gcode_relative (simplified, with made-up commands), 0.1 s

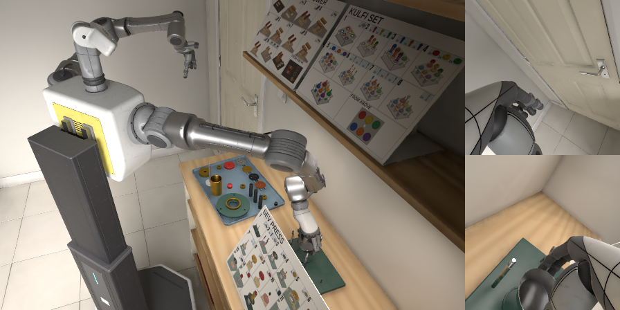R 273 -709 97, 0 0 -100, -63 -78 0, 67, tips 12 9 134, 26 92 135, 7 92 135, -11 47 60. L 662 82 488, 0 0 -100, -94 -35 0, 104, tips 9 10 133, 25 -112 135, 6 -113 135, -11 -113 131. Base. Camera -555 -843 1083, 70 39 -59, 49 -87 1

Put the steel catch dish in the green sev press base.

T1 G91 G1 X0.3 Y0.4 Z-10.8 A0.0 B0.0 C0.0 S51.8
